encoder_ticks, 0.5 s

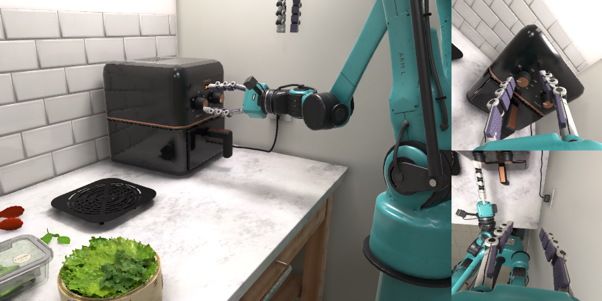R joints -6 15 64 0 90 6, 514 -132 426, 0 0 -100, 0 -100 0, 60. L joints -25 19 152 -85 37 144, 619 72 230, 98 21 -6, 16 -50 85, 56. Torso joints 113. Camera -86 844 429, 61 -72 -32, -76 -65 1
1985,2214,2779,2049,3073,2111,60,1762,2265,3772,1084,2471,3692,56,113

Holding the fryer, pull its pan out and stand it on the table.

1983,2213,2786,2049,3070,2112,60,1880,1949,3332,1610,2356,3249,16,113
